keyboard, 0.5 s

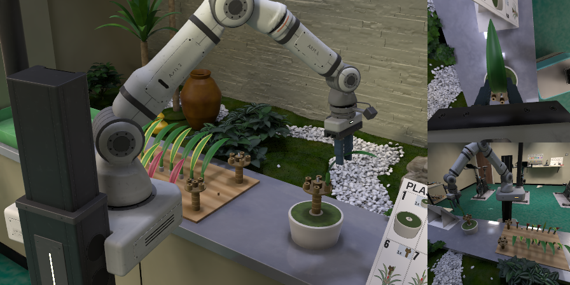R 337 714 1469, 7 100 -7, -71 0 -71, 29. Base. Camera 999, -1 41 91, 100 2 0

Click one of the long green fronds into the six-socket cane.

> f12 x29
